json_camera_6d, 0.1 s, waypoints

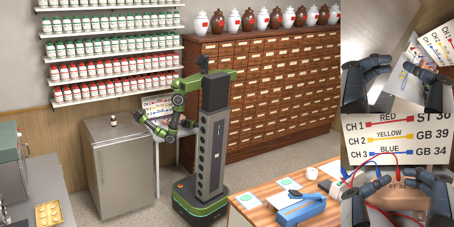R -3 43 3098, -58 -34 74, 82 -26 51, 22, tips 0 -20 130, 12 19 131, -12 20 131. L -284 45 2735, -20 39 90, 51 -74 43, 21, tips 0 20 130, 12 -18 130, -12 -18 131. Base. Camera 1385, 0 -91 -41
{"right": {"position": [-0.003, 0.043, 3.098], "rotation": [-0.016, -0.903, -0.429, 0.817, -0.259, 0.515], "gripper": 0.022, "thumb": [0.000, -0.020, 0.130], "index": [0.012, 0.019, 0.131], "middle": [-0.012, 0.020, 0.131]}, "left": {"position": [-0.284, 0.045, 2.735], "rotation": [-0.837, -0.545, 0.054, 0.512, -0.742, 0.433], "gripper": 0.021, "thumb": [0.000, 0.020, 0.130], "index": [0.012, -0.018, 0.130], "middle": [-0.012, -0.018, 0.131]}, "base": [0.000, 0.000, 0.000]}

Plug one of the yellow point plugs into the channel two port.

{"right": {"position": [-0.011, 0.039, 3.039], "rotation": [0.101, -0.976, -0.193, 0.870, -0.007, 0.493], "gripper": 0.021, "thumb": [0.000, -0.020, 0.129], "index": [0.012, 0.018, 0.131], "middle": [-0.012, 0.019, 0.131]}, "left": {"position": [-0.285, 0.045, 2.736], "rotation": [-0.837, -0.545, 0.054, 0.512, -0.742, 0.433], "gripper": 0.021, "thumb": [0.000, 0.020, 0.130], "index": [0.012, -0.019, 0.131], "middle": [-0.012, -0.018, 0.131]}, "base": [0.000, 0.000, 0.001]}
